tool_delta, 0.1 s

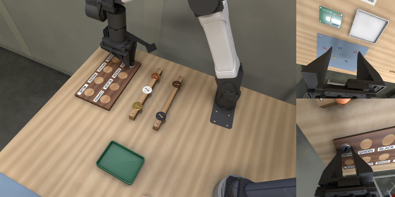R -39 531 540, 0 100 0, -44 0 -90, 31. L -237 447 -46, 6 100 0, -34 2 -94, 75. Camera 557, 4 81 58, 100 -5 0

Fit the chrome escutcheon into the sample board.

R500500501500500500513
